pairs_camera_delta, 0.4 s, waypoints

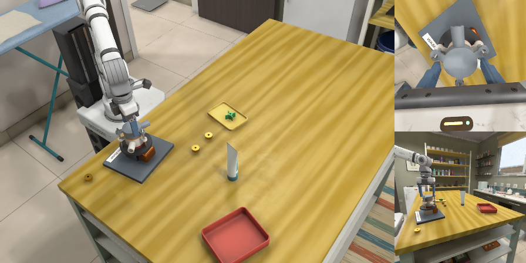R -228 -20 1285, 8 72 69, 51 57 -64, 76. Camera 1025, -7 -71 -70

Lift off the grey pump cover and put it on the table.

position x=+1 y=+8 z=+8 rotation rx=-0.2 ry=-0.3 rz=-0.3 grip=-40
